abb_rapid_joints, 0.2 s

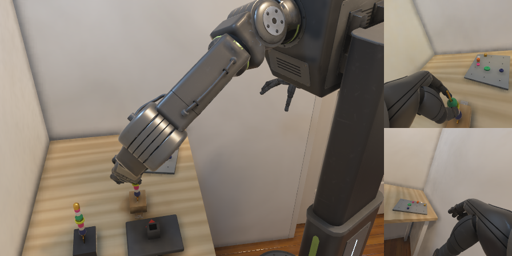R joints -46 14 4 131 61 -38 -32, 279 -142 206, 19 47 -86, 91 25 34, 81, tips 13 -10 103, 18 89 104, 3 90 105, -11 90 102, -24 88 86. L joints -29 68 -21 97 16 -3 77, 337 383 108, 8 -40 -91, -98 -19 0, 11, tips 13 -23 105, 13 -55 106, 5 -38 54, -9 -35 49, -18 -35 44. Torso joints 903. Base. Camera -451 785 882, 65 -51 -57, -62 -78 -1
T_ROB_R: MoveAbsJ [-46.1,13.7,4.0,130.9,60.5,-37.6,-31.8], vmax, fine, tool0;
T_ROB_R: g_MoveTo 80.6;
T_ROB_R: Set_thumb [12.6,-10.4,103.3];
T_ROB_R: Set_index [17.7,89.0,104.3];
T_ROB_R: Set_middle [3.3,89.6,105.3];
T_ROB_R: Set_ring [-10.5,89.9,102.2];
T_ROB_R: Set_little [-23.6,87.9,85.7];
T_ROB_L: MoveAbsJ [-28.8,68.0,-21.3,97.1,15.8,-3.4,77.1], vmax, fine, tool0;
T_ROB_L: g_MoveTo 10.5;
T_ROB_L: Set_thumb [12.8,-23.4,104.6];
T_ROB_L: Set_index [13.1,-55.4,105.9];
T_ROB_L: Set_middle [5.4,-37.7,54.1];
T_ROB_L: Set_ring [-8.7,-35.2,48.6];
T_ROB_L: Set_little [-18.0,-34.7,43.9];
Set_torso [902.6];
Set_base [0.0,0.0,0.0];

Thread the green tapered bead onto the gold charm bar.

T_ROB_R: MoveAbsJ [-46.0,13.7,4.0,130.9,60.4,-37.7,-31.7], vmax, fine, tool0;
T_ROB_R: Set_thumb [12.5,-10.3,103.3];
T_ROB_L: MoveAbsJ [-31.5,69.9,-19.0,97.4,16.5,-2.1,77.9], vmax, fine, tool0;
T_ROB_L: g_MoveTo 16.9;
T_ROB_L: Set_thumb [12.8,-18.9,104.6];
T_ROB_L: Set_index [13.1,-60.0,105.8];
T_ROB_L: Set_middle [5.4,-37.2,56.6];
T_ROB_L: Set_ring [-8.7,-34.7,51.1];
T_ROB_L: Set_little [-18.0,-34.7,45.4];
Set_base [-0.2,0.0,0.0];
